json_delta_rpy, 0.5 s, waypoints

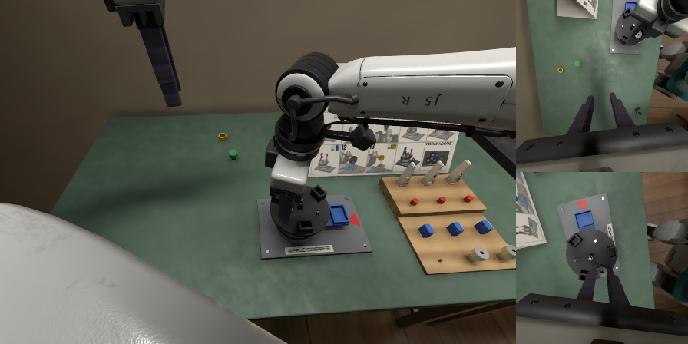R 385 92 120, 0 0 -100, -99 -15 0, 23. L 399 330 307, 0 0 -100, -75 -66 0, 39. Base. Camera 139 35 511, 59 29 -76, 44 -90 0

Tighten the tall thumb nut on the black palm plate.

{"right": {"position": {"x": 0.3, "y": -1.0, "z": -1.0}, "rotation": {"roll": -0.1, "pitch": 0.0, "yaw": 0.1}, "grip": 0.30}, "left": {"position": {"x": 0.5, "y": -0.5, "z": 0.2}}, "base": {"forward": 0.0, "left": -0.1, "turn_left": 0.0}}
